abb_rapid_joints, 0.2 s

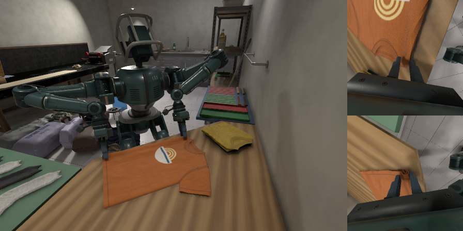R joints 117 75 -125 143 -117 72 -15, 367 -269 826, 42 -3 -91, -91 5 -42, 24. L joints 125 30 -128 136 -110 61 16, 379 115 833, 43 -2 -90, -90 5 -43, 24. Torso joints 259. Base. Camera 1012 -235 1300, -81 38 -44, 42 91 -1
T_ROB_R: MoveAbsJ [117.5,74.9,-124.5,142.7,-116.5,72.4,-15.1], vmax, fine, tool0;
T_ROB_R: g_MoveTo 24.2;
T_ROB_L: MoveAbsJ [124.9,30.3,-127.8,136.4,-109.9,60.8,15.7], vmax, fine, tool0;
T_ROB_L: g_MoveTo 24.4;
Set_torso [259.0];
Set_base [0.0,0.0,0.0];

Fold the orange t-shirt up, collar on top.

T_ROB_R: MoveAbsJ [117.7,75.1,-124.4,142.9,-116.4,72.6,-15.2], vmax, fine, tool0;
T_ROB_R: g_MoveTo 27.2;
T_ROB_L: MoveAbsJ [125.1,30.6,-127.8,136.5,-109.7,60.9,15.4], vmax, fine, tool0;
T_ROB_L: g_MoveTo 27.4;
